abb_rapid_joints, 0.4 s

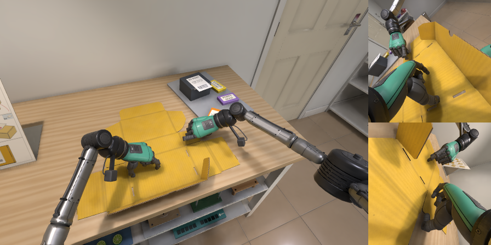R joints 63 35 -63 57 114 -55 -104, 633 -157 4, 43 19 -88, -8 98 17, 30, tips 16 15 107, 16 77 107, 6 44 74, -10 40 66, -21 39 59. L joints 53 19 -40 70 73 -82 -61, 542 61 17, 1 1 -100, 0 100 1, 46, tips 15 -5 125, 15 -89 125, 6 -44 73, -10 -40 65, -22 -40 59. Torso joints 284. Base. Camera 183 72 614, 64 -27 -72, -35 -94 3
T_ROB_R: MoveAbsJ [63.0,35.1,-63.0,56.9,114.3,-54.5,-104.2], vmax, fine, tool0;
T_ROB_R: g_MoveTo 30.2;
T_ROB_R: Set_thumb [16.3,15.3,107.1];
T_ROB_R: Set_index [16.1,77.2,107.4];
T_ROB_R: Set_middle [5.8,43.9,74.2];
T_ROB_R: Set_ring [-9.9,40.3,65.7];
T_ROB_R: Set_little [-21.1,39.0,59.5];
T_ROB_L: MoveAbsJ [53.1,19.3,-40.3,69.6,73.5,-82.3,-61.5], vmax, fine, tool0;
T_ROB_L: g_MoveTo 46.2;
T_ROB_L: Set_thumb [15.2,-5.1,124.8];
T_ROB_L: Set_index [14.6,-88.9,124.9];
T_ROB_L: Set_middle [6.4,-43.7,72.7];
T_ROB_L: Set_ring [-9.9,-40.4,65.2];
T_ROB_L: Set_little [-21.7,-39.5,58.9];
Set_torso [283.6];
Set_base [0.0,0.0,0.0];

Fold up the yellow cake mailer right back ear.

T_ROB_R: MoveAbsJ [62.0,32.9,-60.5,52.8,117.7,-57.4,-108.9], vmax, fine, tool0;
T_ROB_R: g_MoveTo 27.4;
T_ROB_R: Set_thumb [17.4,18.0,106.1];
T_ROB_R: Set_index [16.3,77.9,107.3];
T_ROB_R: Set_middle [5.8,43.9,74.1];
T_ROB_R: Set_ring [-9.9,40.7,66.2];
T_ROB_R: Set_little [-20.8,39.1,59.5];
T_ROB_L: MoveAbsJ [53.1,18.9,-41.3,67.9,72.4,-82.1,-62.0], vmax, fine, tool0;
T_ROB_L: g_MoveTo 47.5;
T_ROB_L: Set_thumb [15.3,-4.9,124.6];
T_ROB_L: Set_index [14.6,-89.5,125.8];
T_ROB_L: Set_middle [6.4,-43.7,72.8];
T_ROB_L: Set_ring [-9.9,-40.4,64.8];
T_ROB_L: Set_little [-21.4,-39.5,58.5];
Set_base [0.0,0.1,0.0];
